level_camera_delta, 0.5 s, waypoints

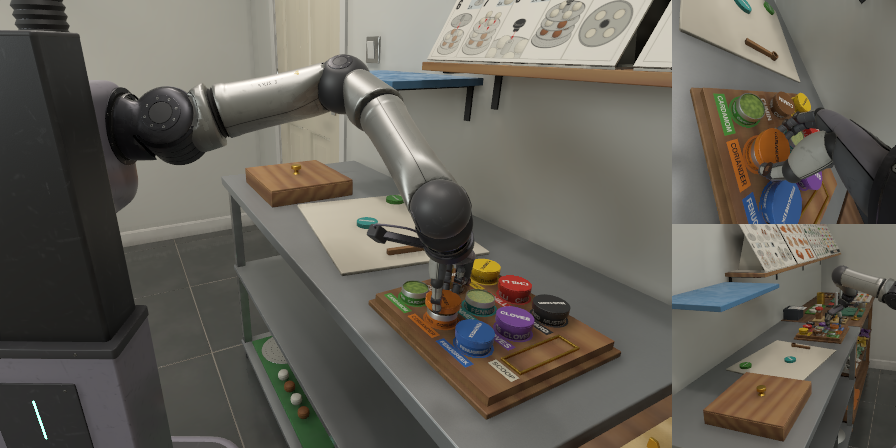R 166 350 561, 0 100 1, 55 -1 83, 47, tips 13 10 105, 21 69 105, 5 69 105, -8 36 47. Base. Camera 416, 0 38 92, 100 0 0

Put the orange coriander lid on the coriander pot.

R500509498500500500485t501516498i499491499m500493499r500499500 B500500500
